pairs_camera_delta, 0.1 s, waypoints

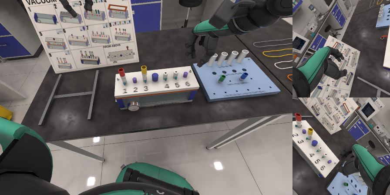R 154 -118 372, 4 55 83, -43 -74 51, 24, tips 15 27 124, 23 66 125, 6 67 125, -10 40 66, -22 40 59. L -202 -272 371, 6 56 83, -60 68 -42, 36, tips 15 -21 124, 24 -72 125, 7 -73 125, -10 -40 66, -22 -39 59. Base. Head 17 46. Camera 1230, -5 -56 -83

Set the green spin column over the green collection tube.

R: position x=+79 y=-3 z=+25 rotation rx=-0.2 ry=+1.7 rz=+1.7 grip=-1 thumb thumb_x=+0 thumb_y=+0 thumb_z=+0 index index_x=+1 index_y=+0 index_z=+0 middle middle_x=+0 middle_y=+0 middle_z=+0 ring ring_x=+0 ring_y=+0 ring_z=+0 little little_x=+0 little_y=+0 little_z=-1 | L: position x=+0 y=+0 z=+0 rotation rx=+0.4 ry=-0.2 rz=+0.3 grip=+1 thumb thumb_x=+0 thumb_y=+0 thumb_z=+0 index index_x=+0 index_y=+0 index_z=+0 middle middle_x=+0 middle_y=+0 middle_z=+0 ring ring_x=+0 ring_y=+0 ring_z=+0 little little_x=+0 little_y=+0 little_z=+0 | base forward=+0 left=+0 turn_left=+0.0 | head pan=-0.2 tilt=-0.2
